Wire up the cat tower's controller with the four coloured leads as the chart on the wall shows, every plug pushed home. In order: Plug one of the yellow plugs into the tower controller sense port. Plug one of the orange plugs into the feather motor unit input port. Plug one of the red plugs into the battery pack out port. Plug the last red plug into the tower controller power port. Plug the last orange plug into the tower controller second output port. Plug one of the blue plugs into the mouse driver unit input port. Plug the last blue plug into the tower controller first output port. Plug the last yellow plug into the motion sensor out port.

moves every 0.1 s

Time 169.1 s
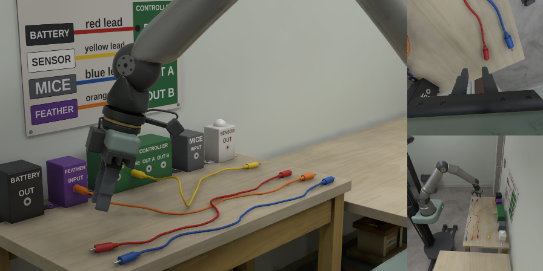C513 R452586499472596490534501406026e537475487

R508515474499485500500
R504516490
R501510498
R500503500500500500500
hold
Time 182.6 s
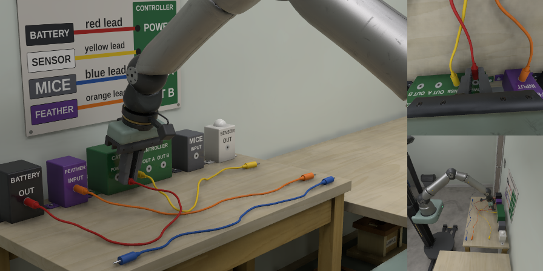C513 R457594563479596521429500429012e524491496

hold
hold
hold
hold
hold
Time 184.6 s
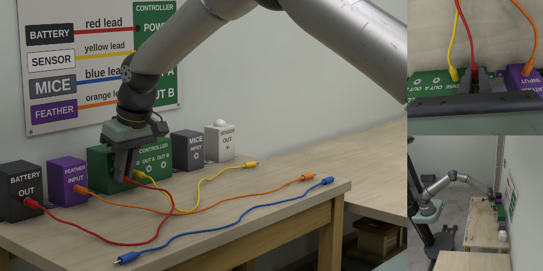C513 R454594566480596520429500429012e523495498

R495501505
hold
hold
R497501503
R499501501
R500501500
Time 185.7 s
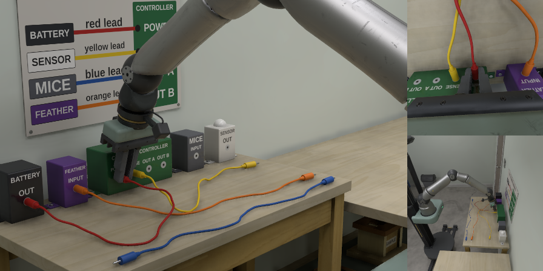C513 R454594566479595521429499429017e523494498

hold
hold
hold
hold
R502492498
R508484497500501500500
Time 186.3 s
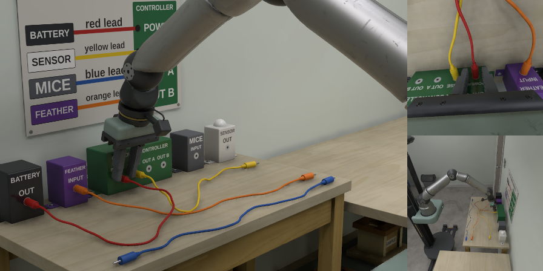C513 R455592565479596520429499429026e524493498

R526478501501505500500
R543479507500511500500
R556486513500522500500
R563496518500533499500
R564500518500537499500
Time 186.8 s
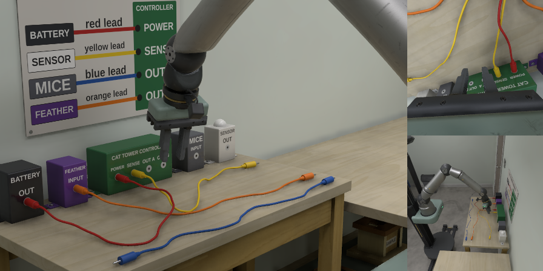C513 R483585571489595527407500463026e532481492

R566500519500538499500
R565500519500538500500
R565500519500537500500
R565500518500537499500
R565501517499538499500
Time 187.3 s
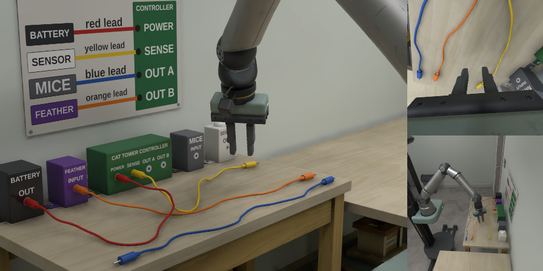C513 R519585580510596528406500534026e533479490

R564501517500537499500
R564501518500536499500
R560504516500530500500e499512519
R553509514500521500500
R533514508500511499500
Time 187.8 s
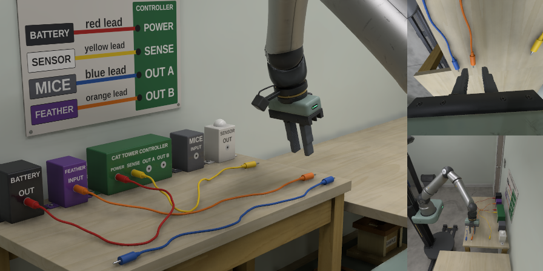C513 R551588588523596518437500578026e534484499

R513517504
R502511501
hold
hold
hold
R499506500
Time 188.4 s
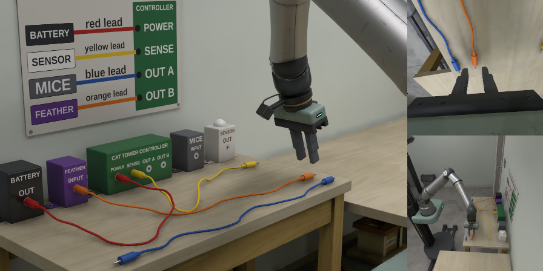C513 R553591589524595518438501578026e533487502

R499512499500500501500
R499516499
R500517500
R499515500
R500511500
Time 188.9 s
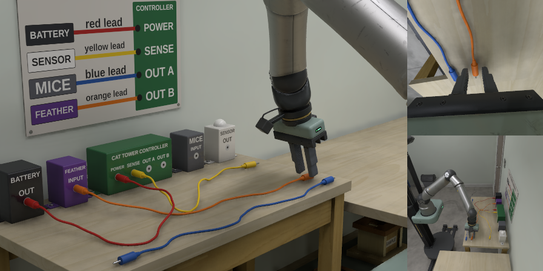C513 R552600588523596518438500578026e532490505

R500506500
R500504500
hold
hold
R500500500500500500474
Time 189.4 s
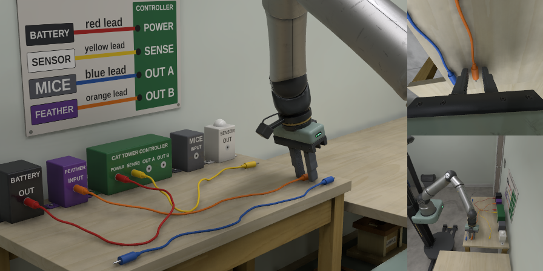C513 R552601588523596518438500578026e532491506

hold
hold
hold
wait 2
R500492500
R497484500500499500500
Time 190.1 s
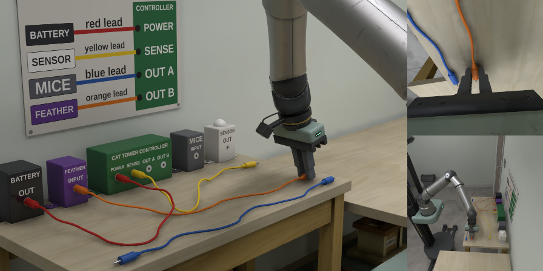C513 R552600588523596518438500578012e532490505

R485479499500492500500
R471478498500483500500
R460485497500474500500
R456494497500468500500
R454499497501465500500
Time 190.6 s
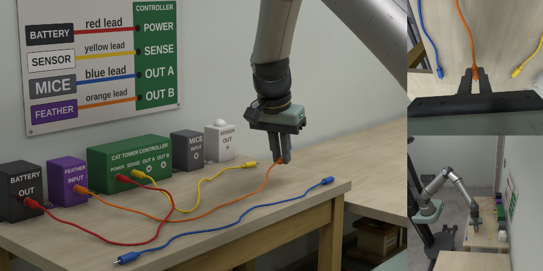C513 R538592588516596524417500556012e534484499

R453500496501465500500
R454500495500465500500
R454500495500464501500
R454499495500465501500
R454500495500465500500
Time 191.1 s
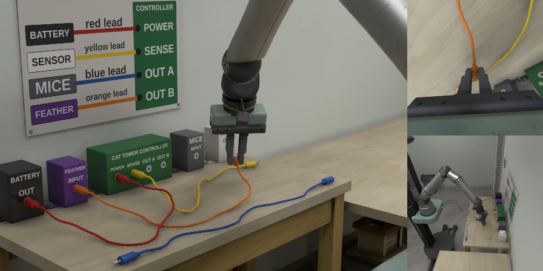C513 R510591585495595530401500484012e539481501

R453501494499464500500
R454501494499466501500
R455502496500471501500
R457503497500478501500
R469507500500488500500
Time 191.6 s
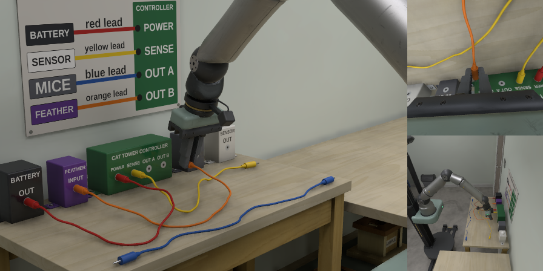C513 R485592583480596521427499432012e540487509

R483508504500496500500
R493505504
hold
hold
R500500500
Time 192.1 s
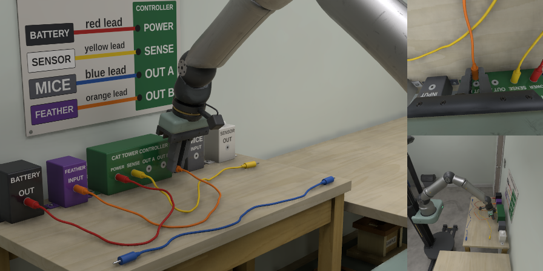C513 R480595585479596521429499429012e538490511

R499500501
R498500502
R497500503
R497500503
R496500504
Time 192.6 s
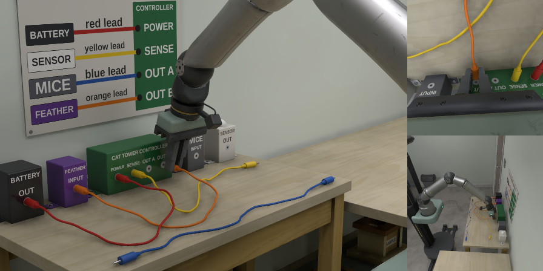C513 R479595586479596521429499429012e537492511

R496500504
R495500504501500500500
R495500505
R494500505
R494500505
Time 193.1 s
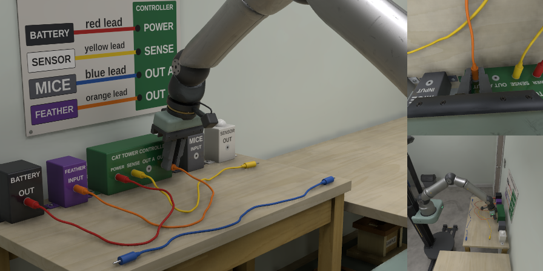C513 R477594587480596520429500429012e536494512

R493501506
R492501507
hold
hold
R497500502
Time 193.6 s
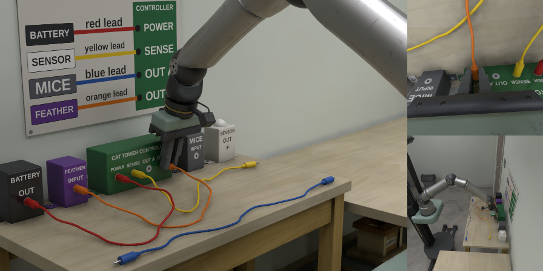C513 R476594588480596520429500429012e535495513

R499500501
R500500500
R501500499
hold
hold
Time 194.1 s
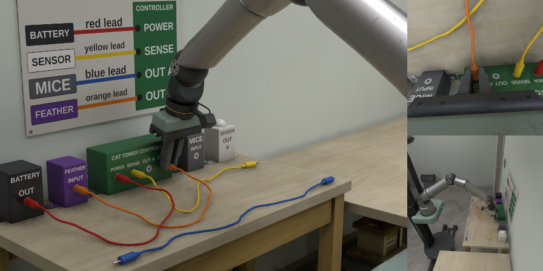C513 R476594588479595521429500429012e536494513

R501500499500500500514
hold
hold
hold
hold
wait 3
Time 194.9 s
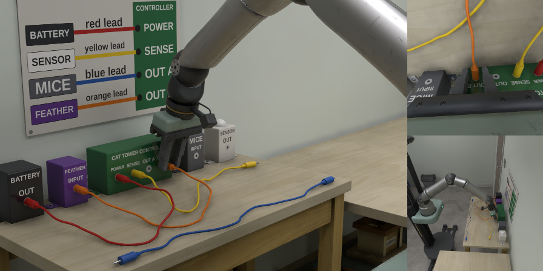C513 R477594588479595521429500429026e536494512

R502493498
R507485496
R521479494500504500500
R537478494500510500500
R549484496499521500500
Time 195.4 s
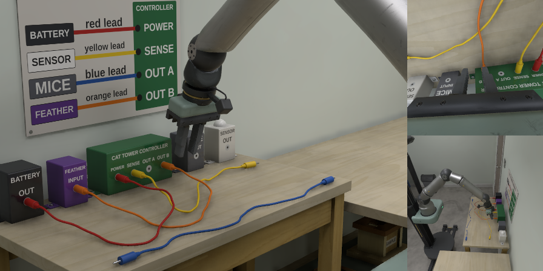C513 R489585585481595524421500438026e541485508

R555494498499530500500
R556500499500534499500
R557500499500535499500
R557500499500535500500
R558500499500535500500
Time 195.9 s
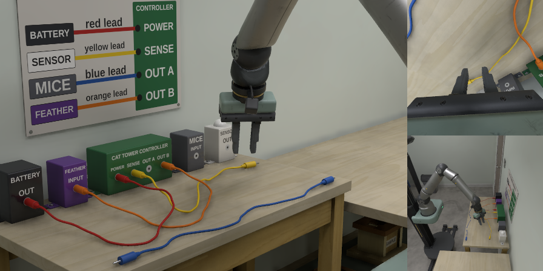C513 R520585584499595530400499499026e544476498

R557500498499535499500
R557500497499535499500e493500492
R557500497500534500500
R556501497500533500500
R553506498500528499500
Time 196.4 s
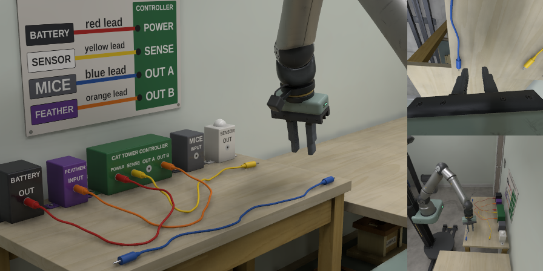C513 R552585582517596524420499560026e542475495

R547511498500520499500
R529514499500510500500
R511515499500503500500
R501510500
R500503500
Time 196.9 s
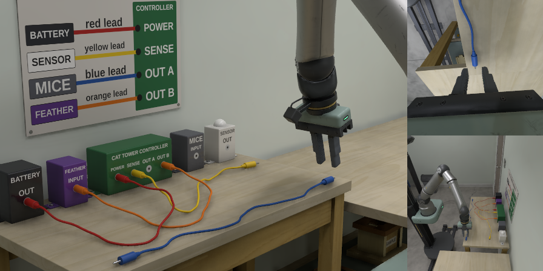C513 R562591581520596521429499570026e542478499

hold
hold
R499506500
R499512500499501499500
R499516500
R499517500
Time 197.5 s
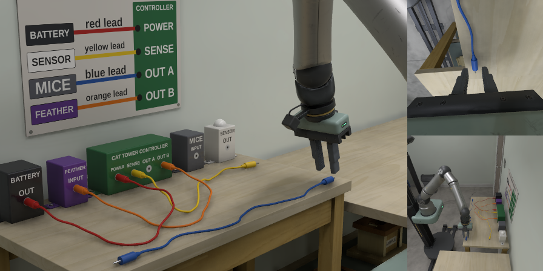C513 R562596581521596520429501571026e541481502

R500515500
R500511500
R500506499
R500503500
hold
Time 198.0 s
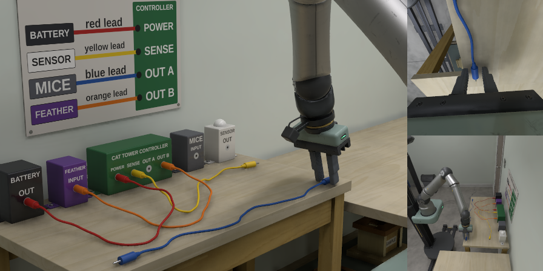C513 R562601581521596520429501571026e540483504

hold
R500500500500500500474
hold
hold
hold
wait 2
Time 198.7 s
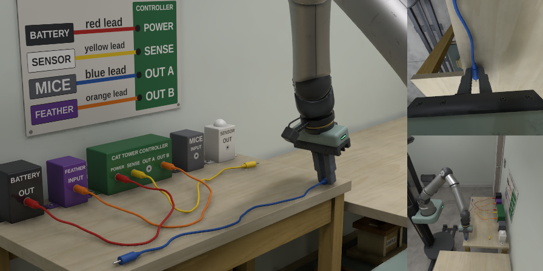C513 R562601581521596520429501571012e540483504

R500492500
R497483501500499500500
R484478505501490500500
R469479510500480500500
R459486513500471500500
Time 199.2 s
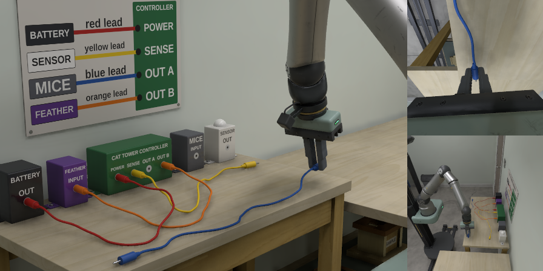C513 R557594583519596523422500563012e541479500

R454495515500465500500
R452499515500462500500
R452500515500461501500
R452500514500461501500
R451500514500461501500
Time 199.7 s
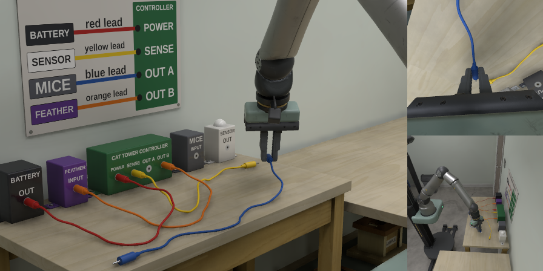C513 R529591592498596529400501491012e548479506

R451500513500462501500
R452500513500462501500
R454502513500467501500
R458504513500475501500
R469507511500485501500
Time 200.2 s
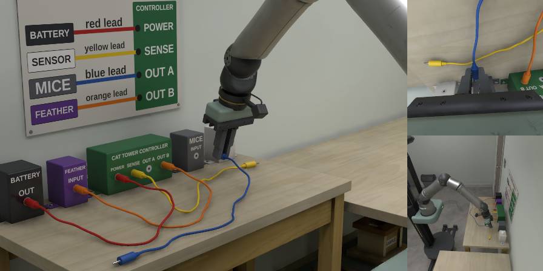C513 R503592600480596522426500433012e551489519

R482508509
R492505505
R498502501
hold
hold
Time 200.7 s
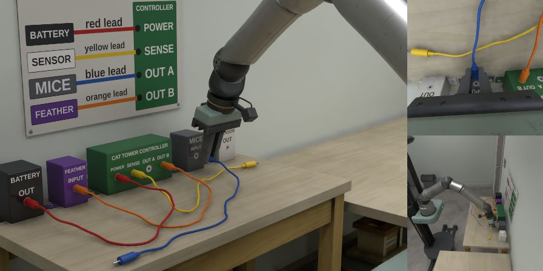C513 R498594602479595521429500429012e550493522

R500500500
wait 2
R499500501
R498500502500500499500
R497500503
R496500504
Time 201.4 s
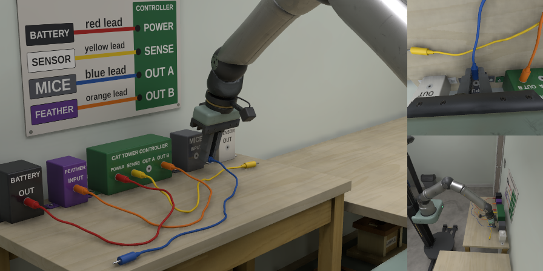C513 R497595603480596521429500429012e549494522

R496499504
R496500504
R496500504
R495500505
R495500505
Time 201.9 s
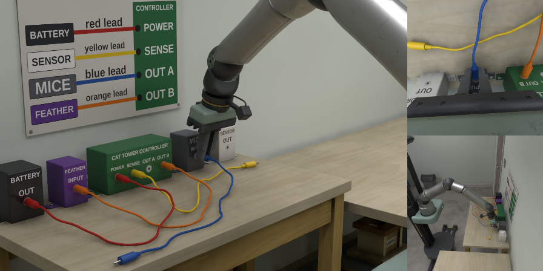C513 R496594605480596520429500429012e547497523

R495500505
R494500506
R492501507
R493501507
hold
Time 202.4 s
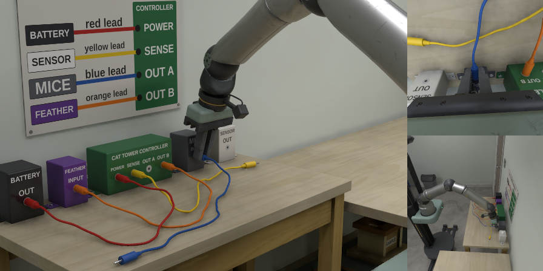C513 R494594606481596520429500429012e546499524

R495500505
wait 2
R496501504
R498501502
R499500501
R500500500
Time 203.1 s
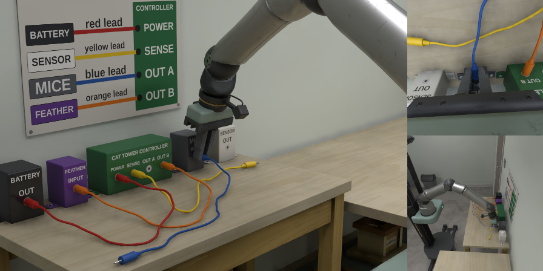C513 R494594606480596520429500429012e547498524

R501500499
hold
hold
R501500499499500500514
hold
